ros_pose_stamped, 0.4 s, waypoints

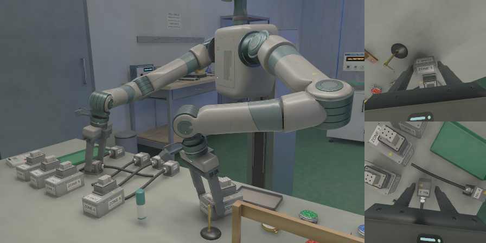R 714 43 37, 19 -13 -97, -60 -80 0, 66. L 404 487 39, -26 -5 -96, 18 -98 0, 83. Camera 703 1194 468, -29 -93 -24, -95 31 -3
right_pose: {position: {x: 0.7137, y: 0.0432, z: 0.0369}, orientation: {x: 0.943, y: -0.313, z: 0.110, w: 0.034}}
right_gripper: {position: 0.0658}
left_pose: {position: {x: 0.4037, y: 0.4867, z: 0.0388}, orientation: {x: 0.987, y: 0.092, z: -0.134, w: 0.014}}
left_gripper: {position: 0.0826}

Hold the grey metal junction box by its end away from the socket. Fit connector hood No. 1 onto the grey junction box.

right_pose: {position: {x: 0.7151, y: 0.0416, z: 0.0297}, orientation: {x: 0.943, y: -0.313, z: 0.112, w: 0.034}}
left_pose: {position: {x: 0.4025, y: 0.4867, z: 0.0325}, orientation: {x: 0.987, y: 0.092, z: -0.133, w: 0.014}}
